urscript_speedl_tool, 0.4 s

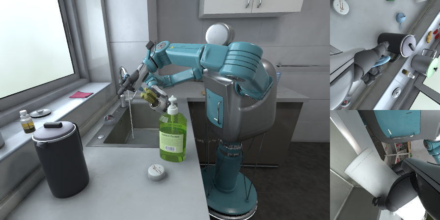R -38 373 893, -17 82 -55, 95 -1 -32, 45, tips 16 19 124, 22 78 125, 3 79 125. L -195 139 607, -100 -1 -2, 1 -93 37, 0, tips 64 -96 79, 22 -45 60, 4 -44 55. Base. Camera 695, -1 39 92, 100 1 0

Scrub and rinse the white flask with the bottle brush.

speedl(in_tool([0.000, 0.000, 0.000, 0.00, 0.00, 0.00]), a=5) # right
rq_move(175) # right
set_thumb([0.000, 0.000, 0.000]) # right
set_index([0.000, 0.000, 0.000]) # right
set_middle([0.000, 0.000, 0.000]) # right
speedl(in_tool([0.000, 0.000, 0.000, 0.00, 0.00, 0.00]), a=5) # left
rq_move(255) # left
set_thumb([0.000, 0.000, 0.000]) # left
set_index([0.000, 0.000, 0.000]) # left
set_middle([0.000, 0.000, 0.000]) # left
set_base([0.000, 0.000, 0.000])
